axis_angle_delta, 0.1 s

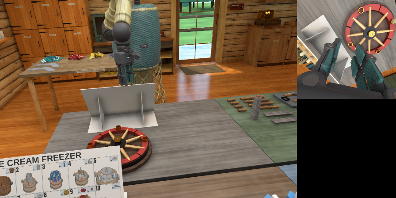R 775 -225 336, 1 0 -100, 59 -81 1, 34. Base. Camera 1771 -343 696, -88 20 -43, 24 97 -5

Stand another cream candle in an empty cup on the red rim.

position: -5.7 2.6 1.6; rotation: 0.02 0.35 0.94 2.1
